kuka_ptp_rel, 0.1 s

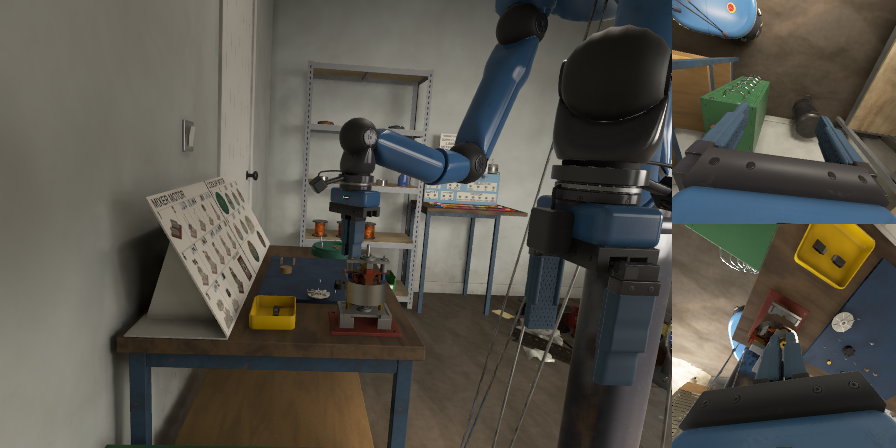R joints -30 19 85 0 -104 170, 487 15 160, 0 0 -100, 64 -77 0, 9. L joints 48 9 106 0 -115 -48, 346 510 201, 0 0 -100, 0 100 0, 94. Torso joints 834. Base. Camera 589 849 350, -8 -98 -16, -100 7 6

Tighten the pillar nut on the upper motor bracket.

R: GRIP(24.1)
